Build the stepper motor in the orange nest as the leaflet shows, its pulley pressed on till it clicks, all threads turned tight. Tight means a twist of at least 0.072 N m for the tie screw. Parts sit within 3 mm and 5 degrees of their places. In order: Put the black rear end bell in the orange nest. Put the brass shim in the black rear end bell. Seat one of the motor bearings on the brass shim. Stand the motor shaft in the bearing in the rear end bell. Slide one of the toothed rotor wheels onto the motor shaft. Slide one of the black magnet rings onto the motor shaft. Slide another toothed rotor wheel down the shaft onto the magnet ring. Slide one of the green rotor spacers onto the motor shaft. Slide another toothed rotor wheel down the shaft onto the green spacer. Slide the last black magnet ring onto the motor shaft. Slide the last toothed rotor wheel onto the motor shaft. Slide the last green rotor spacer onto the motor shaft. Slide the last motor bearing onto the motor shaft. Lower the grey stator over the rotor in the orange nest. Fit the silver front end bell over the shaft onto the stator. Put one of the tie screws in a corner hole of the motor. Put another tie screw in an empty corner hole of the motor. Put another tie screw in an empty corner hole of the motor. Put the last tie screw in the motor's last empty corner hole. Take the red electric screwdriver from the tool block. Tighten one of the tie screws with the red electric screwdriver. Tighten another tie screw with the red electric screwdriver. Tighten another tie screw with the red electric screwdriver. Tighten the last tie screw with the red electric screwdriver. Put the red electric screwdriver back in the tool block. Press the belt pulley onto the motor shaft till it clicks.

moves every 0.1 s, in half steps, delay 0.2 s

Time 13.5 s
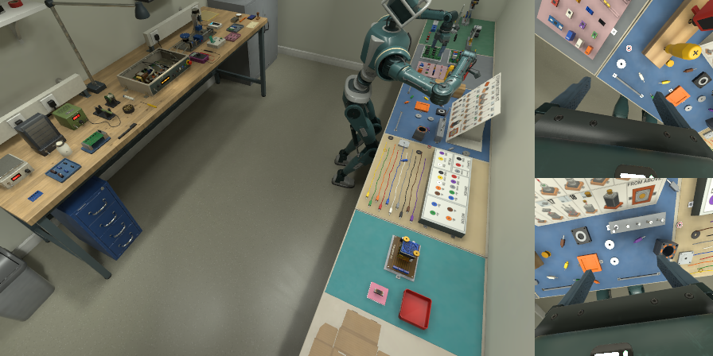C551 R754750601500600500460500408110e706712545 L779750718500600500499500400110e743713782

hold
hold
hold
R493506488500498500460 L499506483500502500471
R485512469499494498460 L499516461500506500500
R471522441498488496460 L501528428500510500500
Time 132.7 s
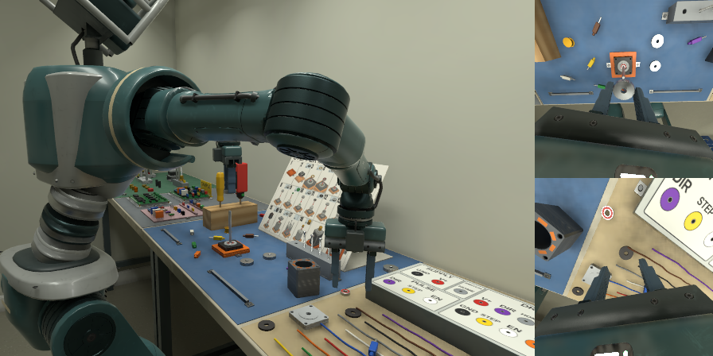C509 R543580417500600500598500478052e511498355 L473550503500600500530500405036e416504551

R500500500
hold
hold
R503512502500500500492 L499518502
R504526505 L499536502
R505542506 L498552499
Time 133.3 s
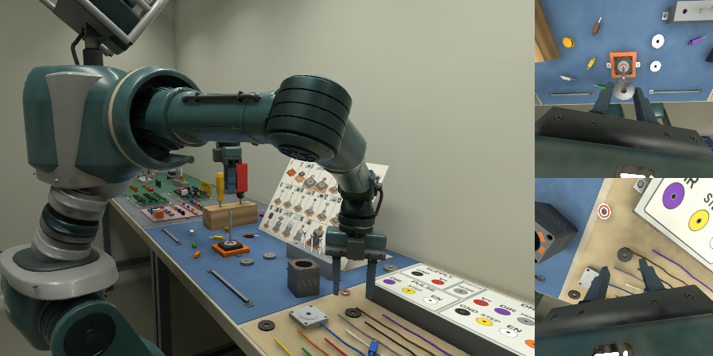C509 R543583417500600500598500478052e512498356 L473550503500600500530500405036e415504551

R505548506 L498556499
R505540504 L498546499
R502526501 L500534500
L500534500
L500544500
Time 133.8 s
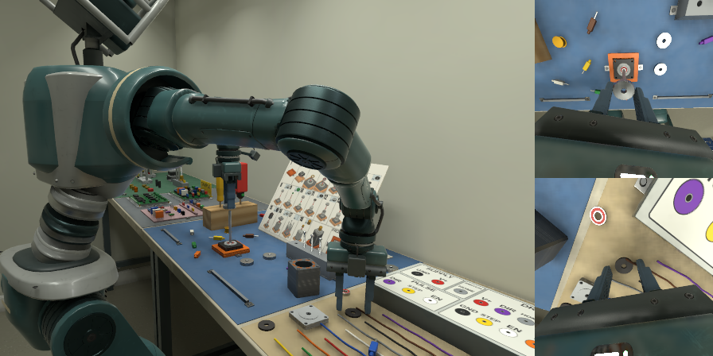C509 R545592419500600500598500478044e515501360 L473561503500600500530500405036e414510551

R499502502 L502558501
L500566500
L500568500
L500562500e498524493
L499546502
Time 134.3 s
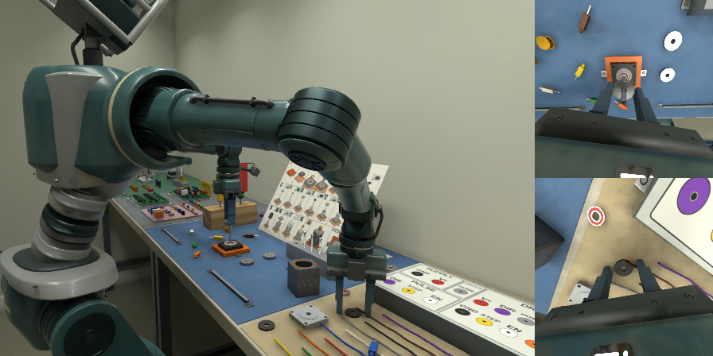C509 R545594418500600500598500478044e515501360 L473573503500600500530500405036e414517550

L500526500
L500512500
hold
hold
R500502500500500500483 L500500500500502500513
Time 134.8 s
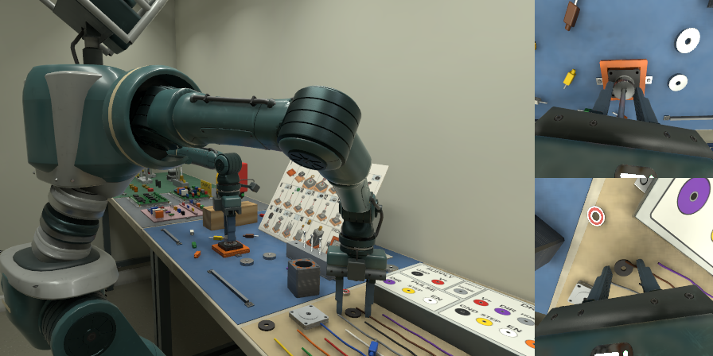C509 R545594419500600500598500478044e515501360 L473585503500600500530500405036e413521548

hold
hold
hold
R500500500 L500496500
R500490500 L500480500
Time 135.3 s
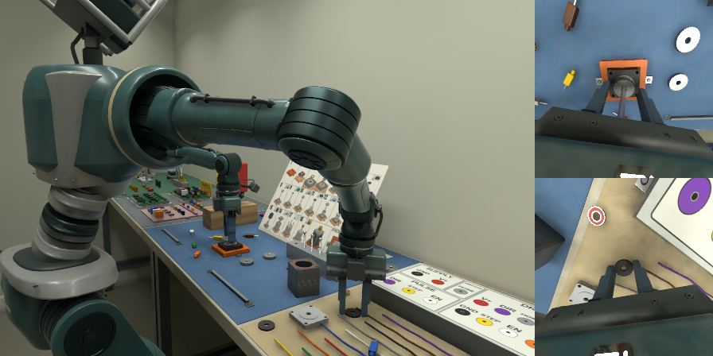C509 R545594419500600500598500478031e515501360 L473585503501600500529500404049e413521548

R500472503 L500456500
R496440509 L499424502
R487418518 L496398502
R465418543 L492378504
R441434571 L486370505e500428513
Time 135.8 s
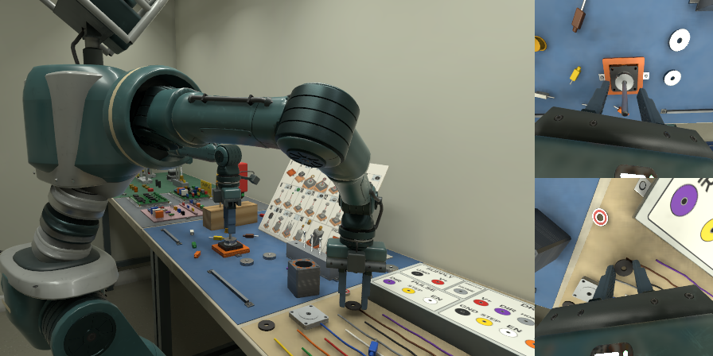C509 R544588419500600500598500478031e514500359 L473576503501600500529500404049e413517550

R427450590 L478368509499498502500
R426458595 L469370511
R422462597e547518568 L456374519e467418517
R422462597e549516582 L441384525500502500500e446400522
R423462595e547514593 L419406534500504500500e416410529
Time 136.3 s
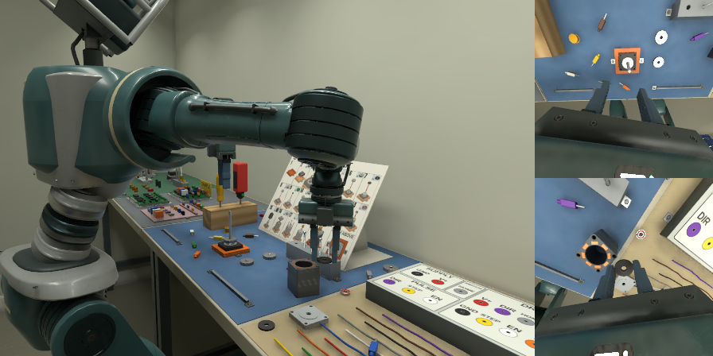C509 R530571437500600500598499478031e518502364 L468543505501600500530500405049e411500554

R423464595 L399432541500508500500e397450533
R422462597 L384468550499510502500e382490534
R422462597 L379502554499510502500
R423462595 L382530556500508503500
R423462595 L387546560500506503500
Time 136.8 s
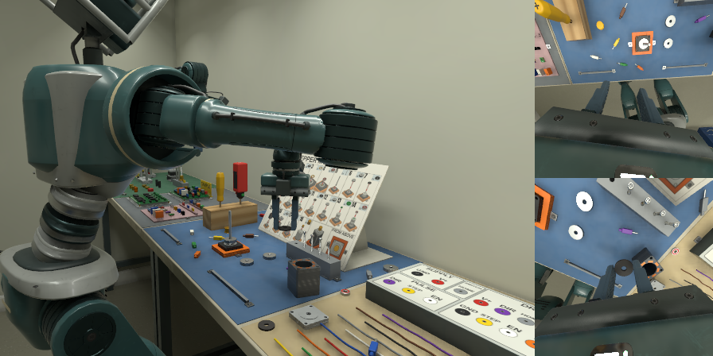C509 R509561462500600500598500478031e530506389 L446522515501600500525500403049e389484561

R424462598501500498500e498492636 L397556573502506501500
R424462598e485484636 L409560584500508500500
R423464595e474478631 L424560598502508501500
R424468593e465486619 L441560608502508501500
R433484582e460492603 L459558614502508501500
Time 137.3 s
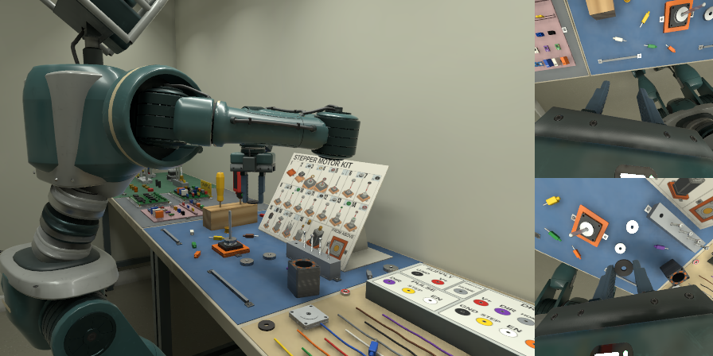C509 R489551486500600499598500478031e531505425 L419533532501600500519500402049e351494562

R446506565 L471560621502508501500e452512477
R469526537 L484560624502508501500
R489526514 L495554626502508501500
R500522500 L505554626502506501500
L512552627503506500500
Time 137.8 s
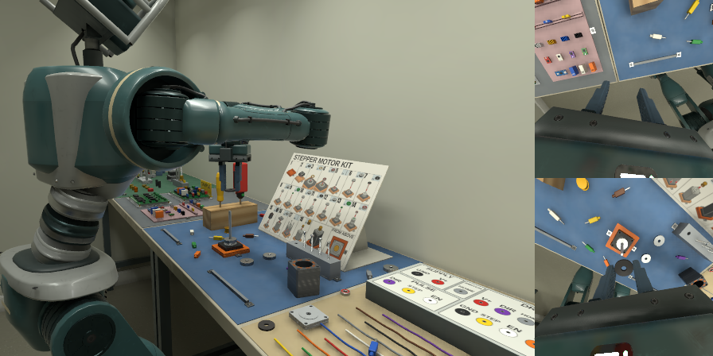C509 R474549505500600499598500478031e523503448 L409548562500600499512499401049e334500555

L519552627503508500500
R500500500 L523550625503508500500
L527548620503506500500
L526544612503506500500
L521532586
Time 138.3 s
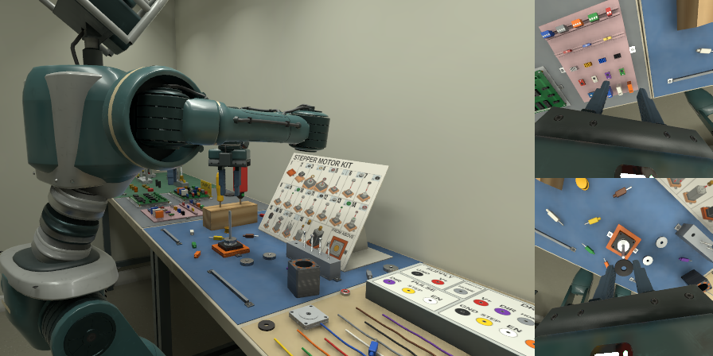C509 R474552505500600500598500478031e523504448 L411562594500600499506499400049e344504560

L516520555
L511508526
L507502508500502500500
hold
L503500500
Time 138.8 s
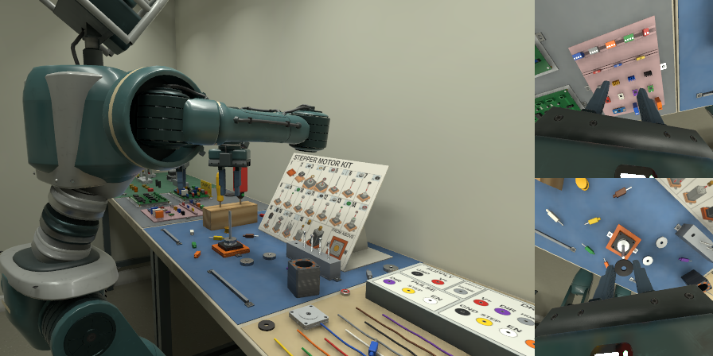C509 R474552505500600500598500478031e523504448 L415569613500600500503500400049e359508563

R500502500
R500516500
R498532499
R497546498
R497550498
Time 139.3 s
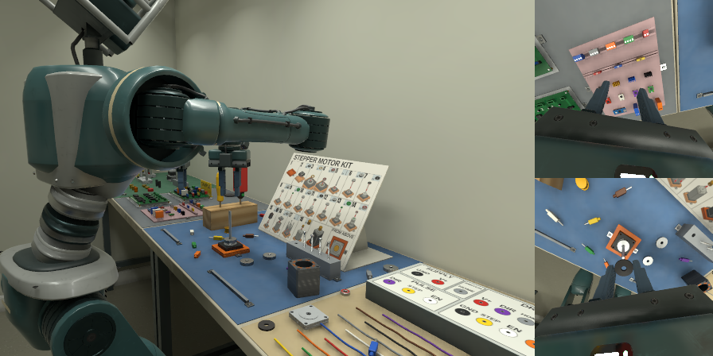C509 R474553505500600500598500478031e523505448 L416569613500600500502500400049e359508563

R498540499
R500528500
R500532500
R500544500
R500556500
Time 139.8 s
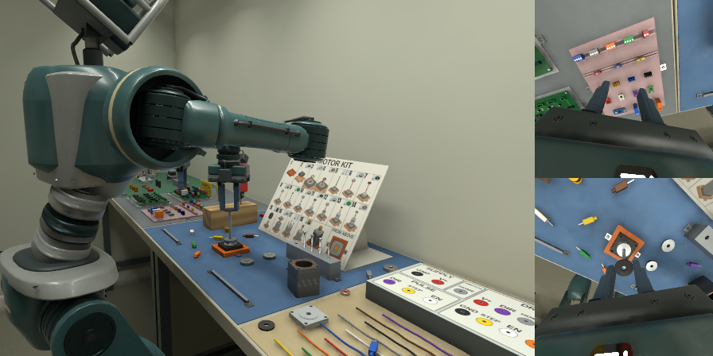C509 R473563505500600499598500478031e522510447 L416569613500600500502500400049e359508563

R500564500
R500564500
R498558499
R500542497
R500524500
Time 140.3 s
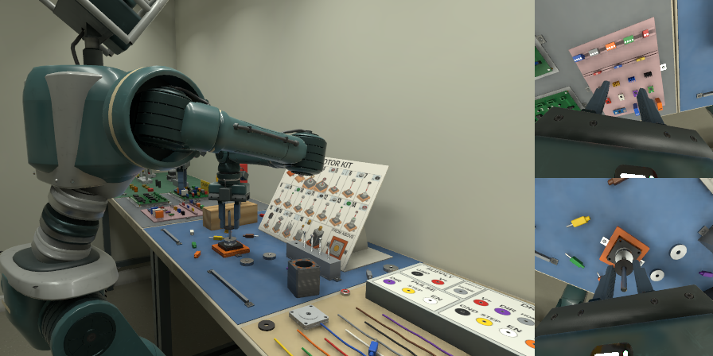C509 R474578505500600499598500478031e521518447 L416569613500600500502500400049e359508563

R500510500
hold
hold
R500500500500500500530
hold
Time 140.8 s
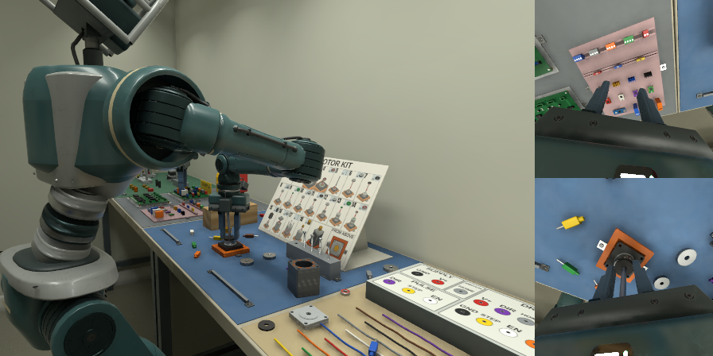C509 R474584505500600500598500478031e520521446 L416569613500600500502500400049e359508563

hold
hold
hold
hold
R500498500
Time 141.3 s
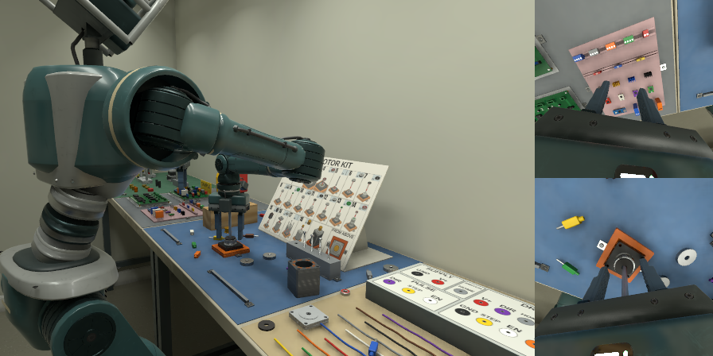C509 R474584505500600500598500478059e520521446 L416569613500600500502500400049e359508563

R500482500
R501460498
R505426494
R511398486e520444490
R520382470
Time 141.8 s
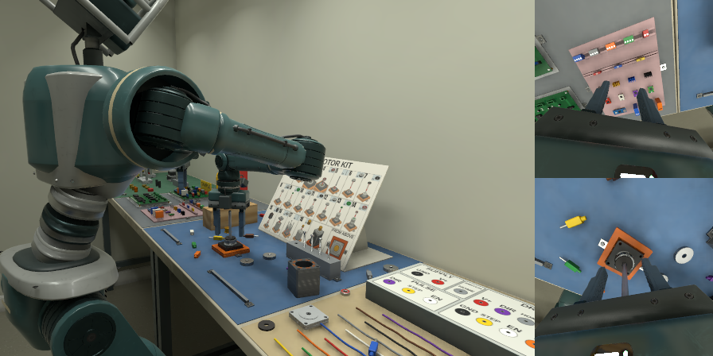C509 R474580505500600500598500478061e521519446 L416569613500600500502500400049e359508563

R529386452
R542400431502490501500
R551416416504480501500
R559436402504476501500
R564452395503476500500
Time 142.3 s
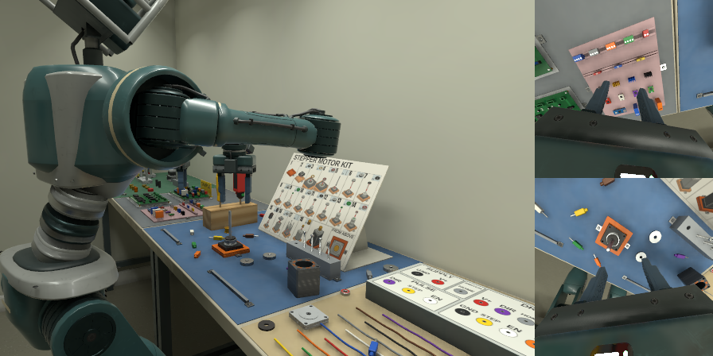C509 R480553495500600501598500481061e528506437 L416569613500600500502500400049e359508563

R572458394502478501500
R577460398502478501500
R584460405504478501500
R592458414504476501500
R601456429504476501500
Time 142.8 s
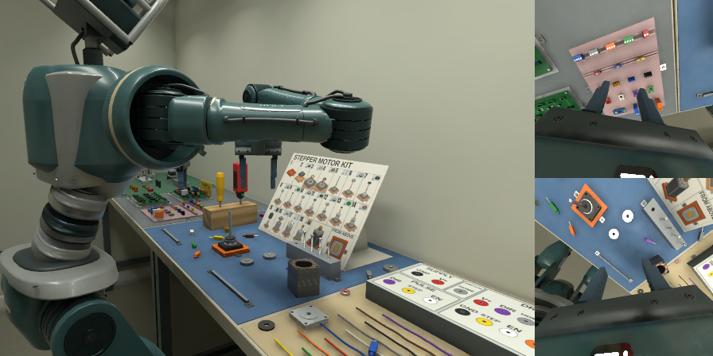C509 R497539469499600505600501501061e533500401 L416569613500600500502500400049e359508563

R609454445504476501500
R618454466504476501500
R624456488503476502500
R625460517503476502500e513490535
R622466537503478500500e524488558
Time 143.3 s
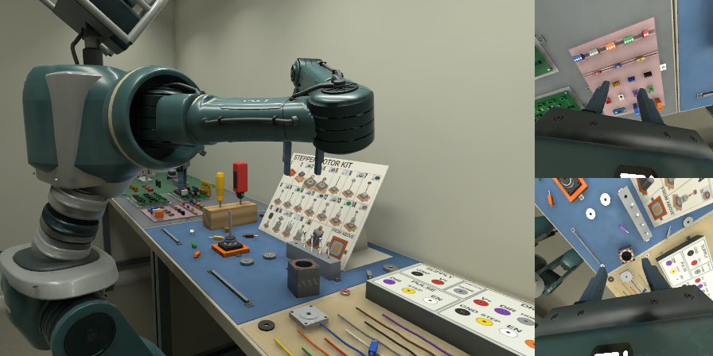C509 R523527452497599510597500522061e525498375 L416569613500600500502500400049e359508563

R623478550504476498500e528490576
R621498556504474501500e525496584
R613532556504474501500
R604562551504476501500
R586592542503484500500
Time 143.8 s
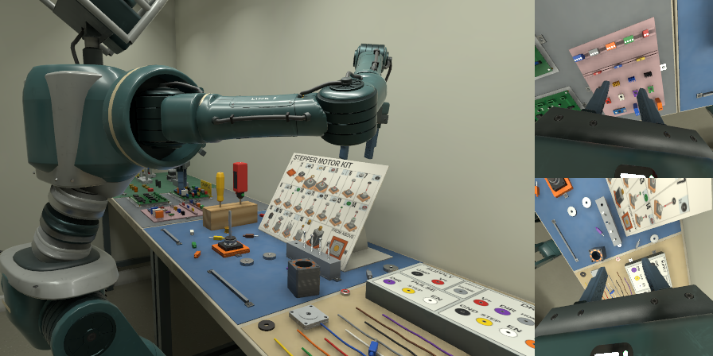C509 R552519459493599513591501541061e530496390 L416569613500600500502500400049e359508563

R567612533
R549628525
R537632518500500497500
R525638514e498542523
R516636509
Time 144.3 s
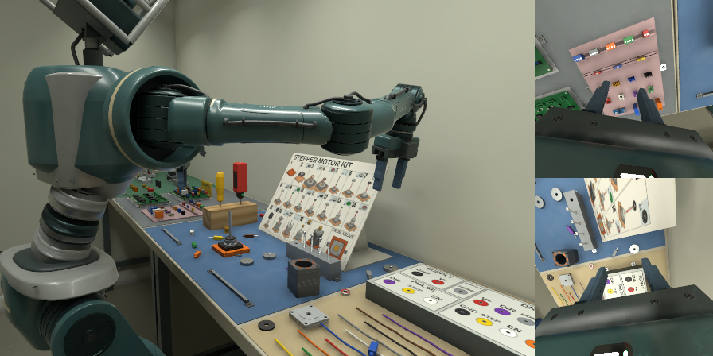C509 R575542470490598515585501553061e533502405 L416569613500600500502500400049e359508563

R508622506
R505604504
R503576502
R500550500
R500524500
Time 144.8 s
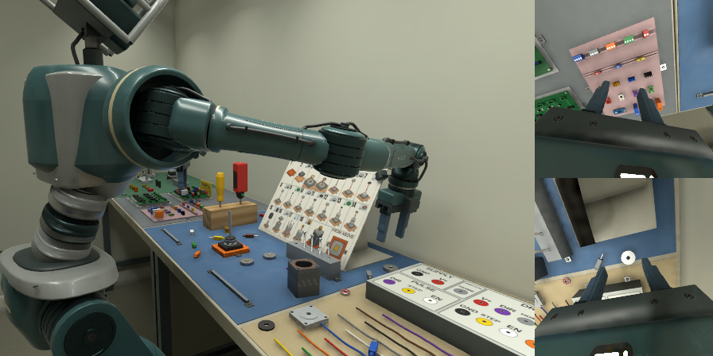C509 R580572472490598514585501553061e532514411 L416569613500600500502500400049e359508563

R500508500
hold
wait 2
R500514503500500500488
R504528505
R505544506
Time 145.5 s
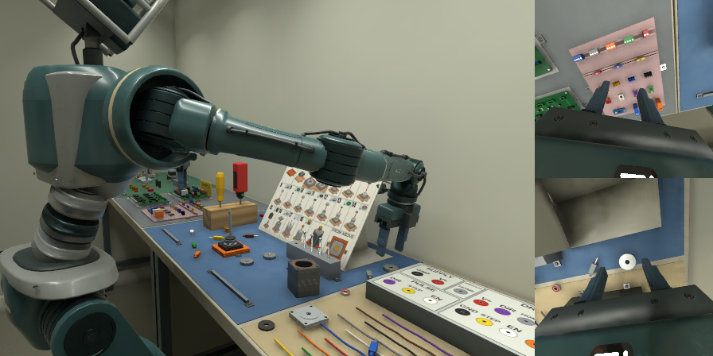C509 R580581472491599514585500553061e531516412 L416569613500600500502500400049e359508563

R505550506
R502542504
R502526501
R500512500
hold
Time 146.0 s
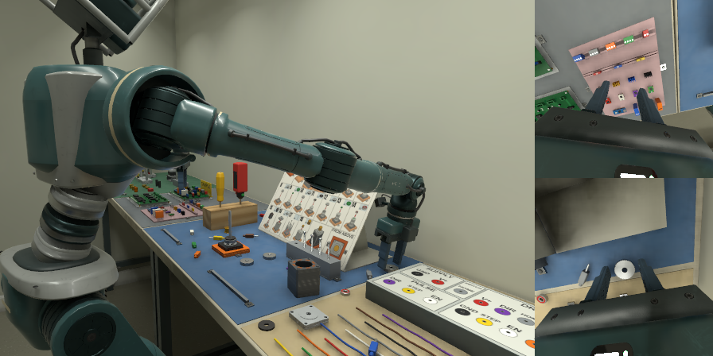C509 R581591473491599514585500553049e529521418 L416569613500600500502500400049e359508563

hold
hold
R500498500500500500483
hold
hold
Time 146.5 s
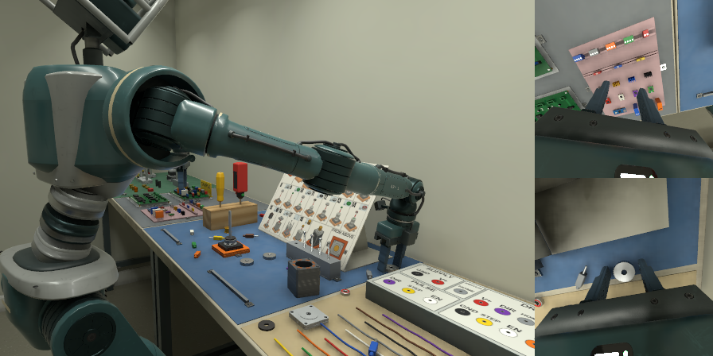C509 R581593473491599514585500553049e529522419 L416569613500600500502500400049e359508563

hold
hold
R500488500
R501474498
R496448492
R487430480500504500500
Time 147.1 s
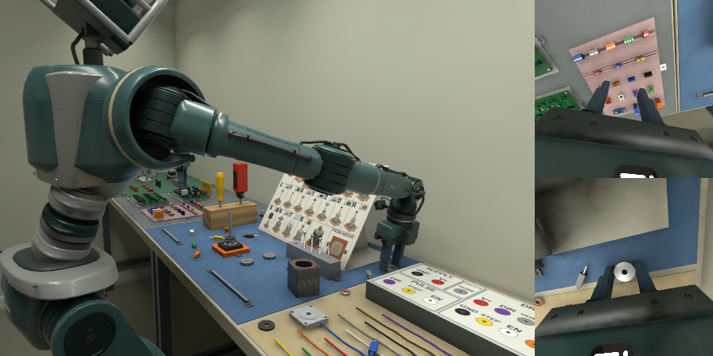C509 R581593473491599514585500553036e529521418 L416569613500600500502500400049e359508563

R473432460500524500500e508464403
R457450440500546500500
R432464441500564500500
R411466458500572500500
R403466492502570501500
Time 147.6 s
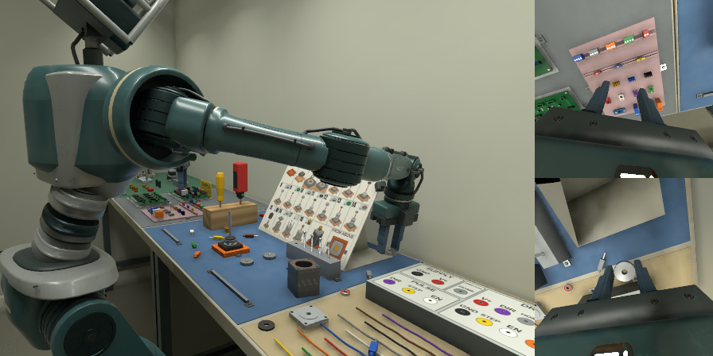C509 R576578466494599516592499539036e531514400 L416569613500600500502500400049e359508563

R407470520502564501500
R429480531500548500500
R454488525499530502500
R478492513500514503500
hold
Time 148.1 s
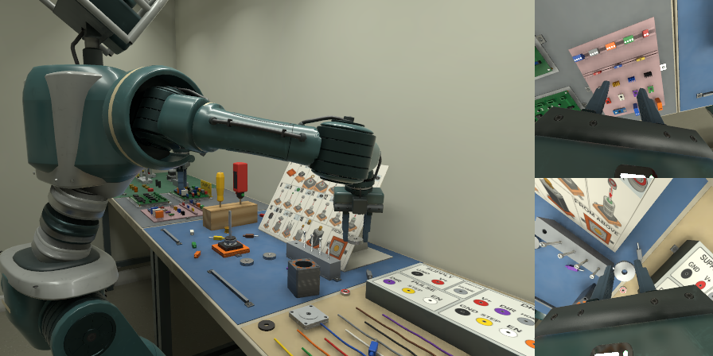C509 R555570463503598517599499487036e528510383 L416569613500600500502500400049e359508563

hold
hold
B500501497
B501503488
B501506474
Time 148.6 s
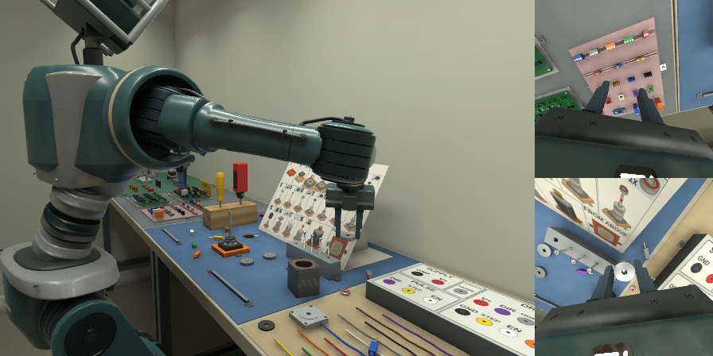C509 R551569466503598517597501478036e528510384 L416569613500600500502500400049e359508563

B502510459
B503513446
R500500500 B504515436
B505517428
B505518424
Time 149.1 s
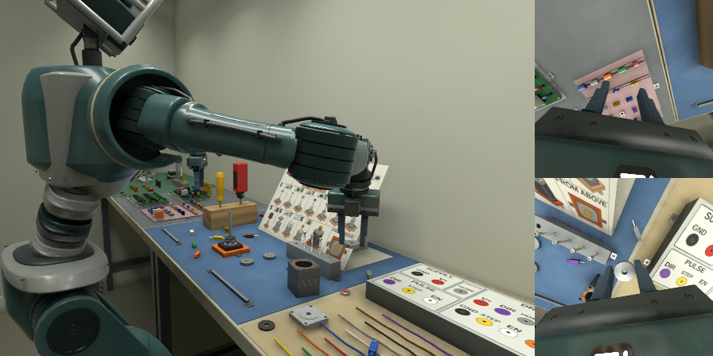C509 R551569450506598516594500465036e519510374 L436569614500600500489500401049e371508571

B505518424
R500500500498500499500 B505517427
R500500500 B504516433
B503513442
B503511453
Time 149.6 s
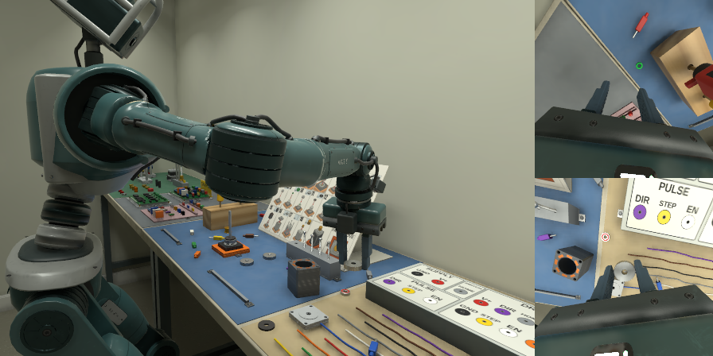C509 R545569422510598514583500443036e493510355 L473569609500600500465500406049e403508583

B502508467
B501504481
hold
hold
hold
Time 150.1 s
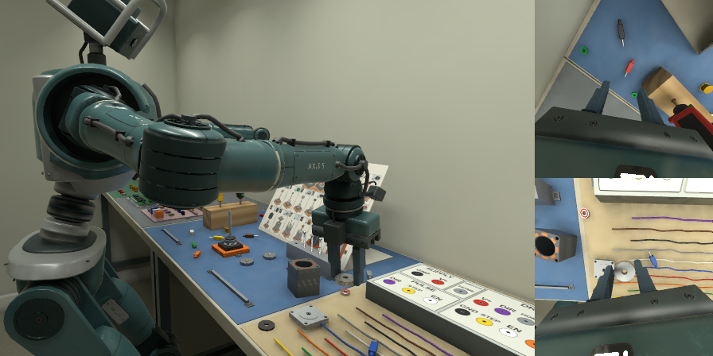C509 R538569405512599512573500431036e477510347 L496569601500600500451500413049e422508586

hold
hold
hold
R491496516 L492502517498504499493
R479490534 L482504537500510497500
R461484561 L467510570496516495500
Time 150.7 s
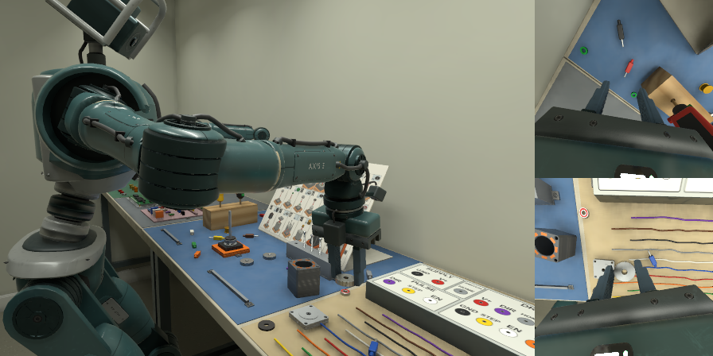C509 R538569405512599512573500432036e477510346 L495569601500600500451500413049e422508586

R449478581 L456514592495524494500
R438474599 L442518587493534490500
R434472608 L437522553491542488500
R431472611e548508556 L448520479493542490500
R432472609e551508566 L466520409493536492500
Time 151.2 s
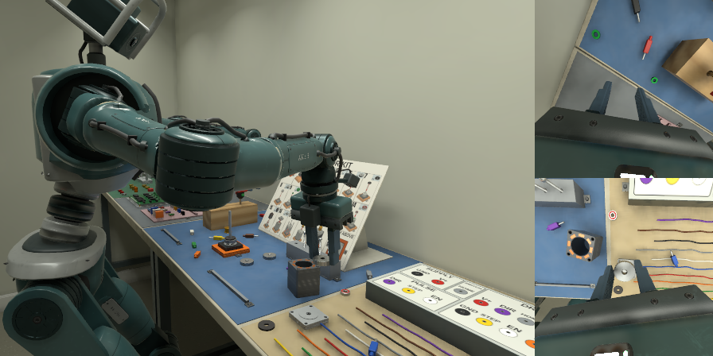C509 R528565422512599512573500432036e481512351 L487572617505600495437499423042e416509588

R431472608e552508577 L475526384493528492500
R432472609e553508590 L480534397494522495500
R433472612501500498500e550504600 L489538439494514498500
R432474609 L496534475
R432472609 L501520496
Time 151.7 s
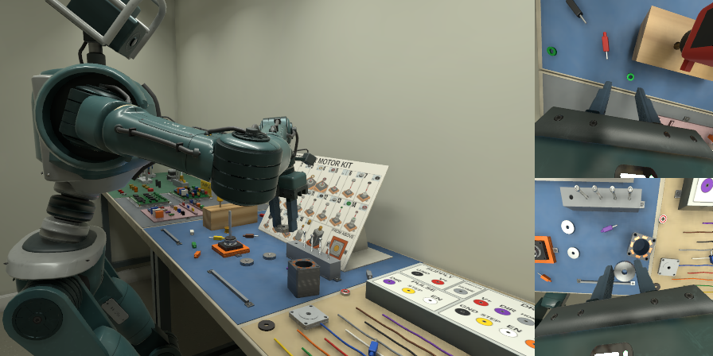C509 R511558447511599512573500432036e494514369 L477577603510599487418501443042e399509591

R432472609 L498508499500500500500
R432472609 L500500500
R431472611 L500500500
R431472611e500460630
R434476608501498498500e491448621
